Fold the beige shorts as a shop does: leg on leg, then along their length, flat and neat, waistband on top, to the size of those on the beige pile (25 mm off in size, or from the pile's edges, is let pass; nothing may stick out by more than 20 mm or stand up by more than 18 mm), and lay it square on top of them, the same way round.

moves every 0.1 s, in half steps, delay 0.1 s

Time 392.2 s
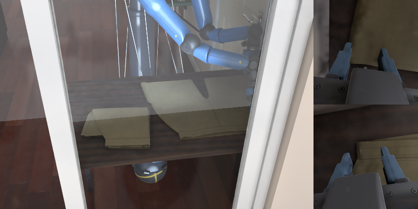C535 R616749575512581443402500479055e539693647 L625751677502599487401500483050e570718739

R507518490 L510520510512500501500
R504520498498498499500 L508520509509500502500
R503518500 L508518506509500502500
R499520502 L505516506507500500500
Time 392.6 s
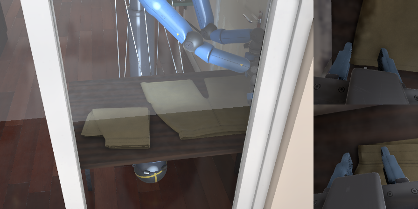C535 R618753573513580441402500478055e541689645 L628756678501600495401500483050e572717737

R500516500 L504516505506500499500
R500516500 L502516504504500501500
R500512500 L502512501504500501500
R500510500 L500508503
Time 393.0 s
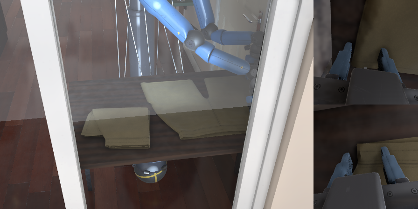C535 R618757573513580441402500478055e543687644 L629759679500600499401500483050e573716736

R500506500 L499504502
R499502502 L500502500
hold
hold
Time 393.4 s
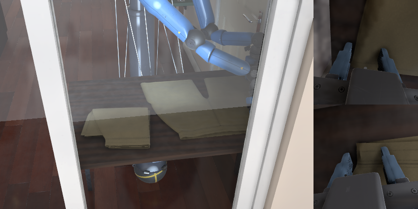C535 R618758573513580441402500478055e543686644 L629761679500600500401500483050e573716736

hold
R500502500 L499502502
R500504500
L500504500
R497504500 L498504499
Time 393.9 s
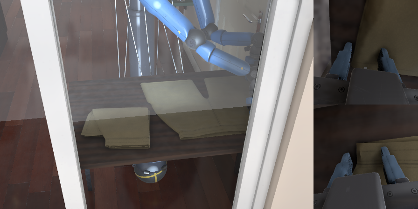C535 R618759573513580441402500478055e544685644 L629761680500600500401500483050e573716736

L498504499
R498506499 L499506502
hold
hold
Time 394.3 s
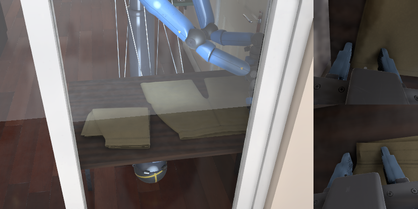C535 R618759573513580441402500478055e544685644 L629761680500600499401500483050e573716736

hold
R500506500500500500494 L500506500502500501494
hold
hold
hold
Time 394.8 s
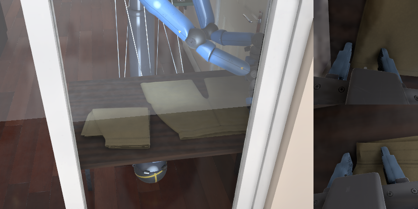C535 R618759573513579441402500478055e544685644 L629761680500600500401499483050e574716735

hold
R500506500
R497506500503500500494 L500504500501500498495
R496506499 L497504500
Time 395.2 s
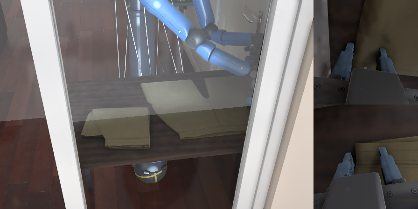C535 R618759573513579441402500478049e544685644 L628761679499600500401499483044e574716735

R496506499500500500494 L496504499501500498494
R493506500 L494504498
R493506500501500498494 L496504499500500500495
R491504498 L494504501
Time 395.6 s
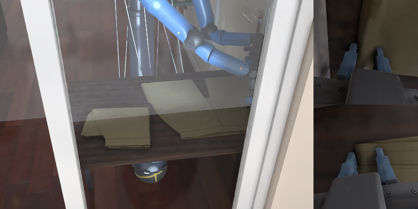C535 R617759573513579441402499478037e543687644 L628761679500600500401500483033e573716736

R492506497502500501493 L494504501500500500494
R494506498 L493504500
R493504500500500500494 L494504498500500500495
R491504498 L494504498
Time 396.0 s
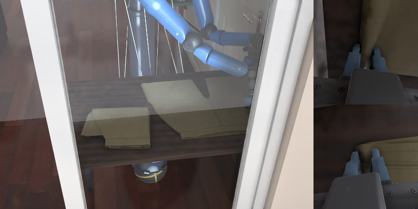C535 R616759573513580441402500478024e541689645 L627761679500600500401500483022e572717736

R494506498500500500494 L496504499503500500494
R493506500 L493504500
R491506498502500501495 L493504500500500500494
R491506498 L493504500
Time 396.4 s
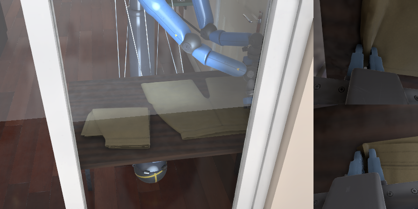C535 R614759573513579441403500478013e539692645 L626761679500600500401500483013e572717736

R492506497500502500495 L493508500502500501494
R492506497500502500495 L493506500502500501494
R492506497 L493508500502500501495
R492506497 L493508500
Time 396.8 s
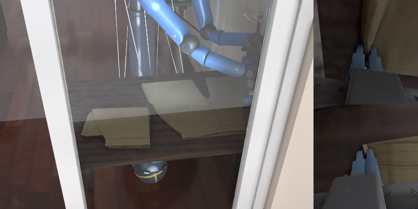C535 R613759573513579441402500479005e538693646 L624761679501600500401501483010e571717736

R494508498
R495508496502500501490
hold
hold
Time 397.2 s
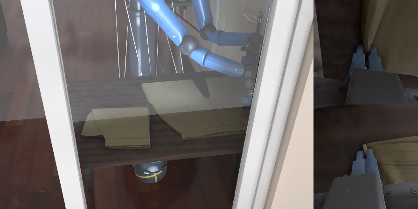C535 R612759573513579441402500478004e537694646 L624760679501600500401501483010e571717736

R497506498 L497508500
R497504498502500501500 L497502500498502499500
R497502498503500500500 L497494500497502498500
R497498498 L497486500495500496500
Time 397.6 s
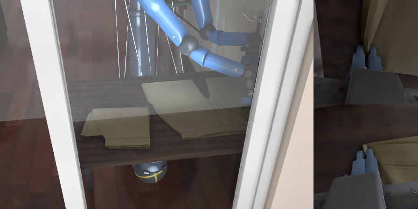C535 R612758573513580441402500478004e537695646 L624760679502600499401501484009e570717737

R498494499503500500500 L496478499494500495500
R498490499504500498500 L496472499494500495500
R497488500504500498500 L494468498492500494500
R496486499504502498500 L491466498491500496500
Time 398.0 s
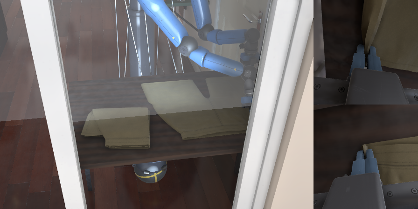C535 R612757572514581444402502478004e536695646 L623755678505600494401504483009e568718738

R498486499505502496500 L490464497491502496500
R498484499505500496500 L490462497490502493500
R496484499505500496500 L488460496489500492500
R496482499505500496500 L484460495488500493500
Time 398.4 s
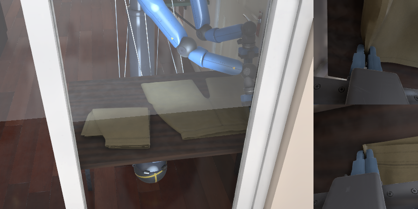C535 R611754572516583447402505479004e534696645 L621747678510599486402508484009e566719741

R496482499505500496500 L481460496488502496500
R494482501507502498500 L481458496488502496500
R494484501507502498500 L482458494486500495500
R494482498505500496500 L478458493486500495500
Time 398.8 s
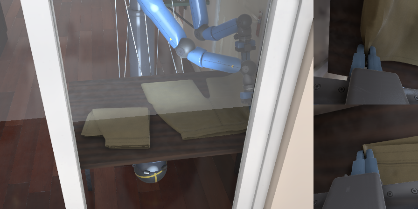C535 R610750572517585451402508480004e533697645 L617737677514596477402510484009e564721743

R493482500505500496500 L475458494486502495500
R492482501507502498500 L472458491487502498500
R493482500507502498500 L467460490487502498500
R491480498505502496500 L467462490486502495500
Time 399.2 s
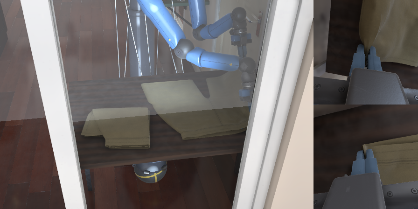C535 R608746572519587454402511481004e531698644 L611728675517593467402511483009e561721744

R490482500505500496500 L466462489486502495500
R490484500505500496500 L463462489487502498500
R490484500507502498500 L463466489488502499500
R490484497506502499500 L463468489490502497500
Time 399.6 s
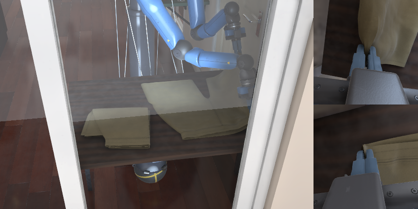C535 R606742572521588458403514482004e529699643 L603720673519588457402513483009e558722746

R491486498504500498500 L466470489490502497500
R490488500504500498500 L467474490490502497500
R490488500504502498500 L469476492490502497500
R493490500504502498500 L473478492491500498500
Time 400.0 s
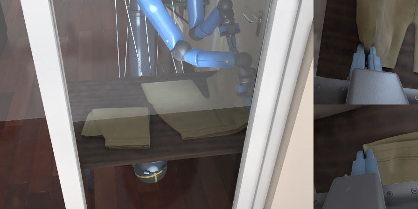C535 R604739572522590461403516483004e528700642 L595714670520584450402514484009e556722747

R494492501 L479484494494500498500
R497494500501500498500 L490490497
L497496500499502502500
hold
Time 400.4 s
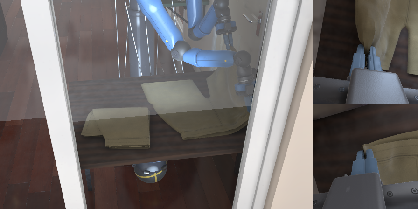C535 R603738572522590462403517483004e528700642 L592711669521582447402514483009e555723747

L500500500500500500500
hold
hold
hold
hold
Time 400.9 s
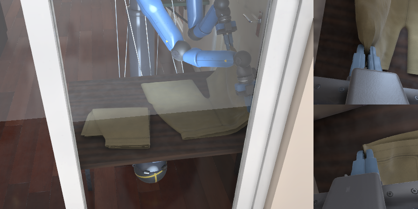C535 R603738572522590462403517483004e528700642 L592711669521582447402514484009e555723747

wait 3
B499499500
B496495500
B490489500
B484482500
B479475500
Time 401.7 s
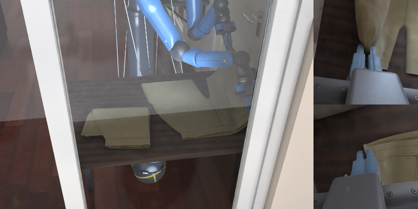C535 R601738572522590462403517483004e525700641 L590711669520582447402513484009e552723746

B475470500
B471466500
B468464500
B467462501
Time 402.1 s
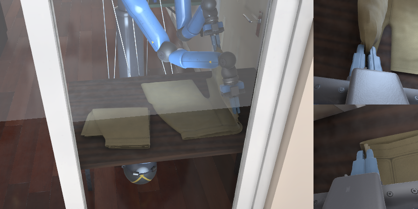C535 R584738569522590462403517483004e508700638 L572711666521582447402514484009e536723744

B467461501
B467462500
B468464500
B471466500
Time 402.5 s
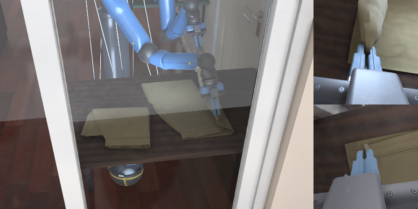C535 R562738565523590462403517483004e486700635 L550711662521582447402514483009e513723740

B474469500
B478475500
B483480500
B488486500
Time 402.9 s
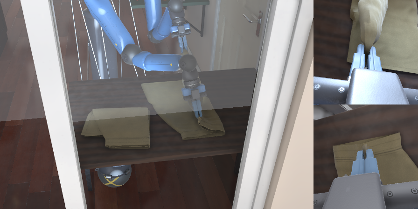C535 R543738562523590463403518483004e468700632 L531711659521582447402514483009e495723737

B494493500
hold
hold
hold
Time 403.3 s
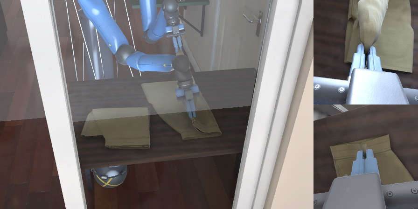C535 R538738561523590463403518483004e463700631 L526710658521582447402514483009e490723736

hold
hold
hold
hold
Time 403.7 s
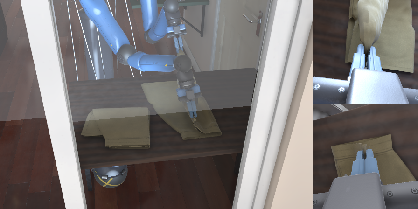C535 R539738561522590462403517483004e463700631 L527711658521582447402514483009e490723736

hold
hold
hold
hold
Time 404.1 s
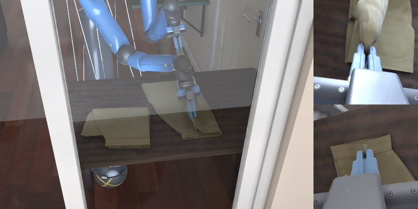C535 R539738561522590462403517483004e463700631 L527711658521582447402514483009e490723736

R504496501 L502498501
R510494503 L508496503
R518494503498500499500 L515494504498500499500
R524492505 L519492504
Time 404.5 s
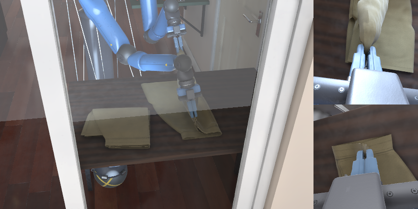C535 R540737561523590462403517483004e464699630 L528710659521582447402514483009e491723736

R530488507498500499500 L522490507498500499500
R534486508498502499500 L525488506
R538486509498502496500 L528486506498500499500
R541484509498500496500 L531486508497500498500
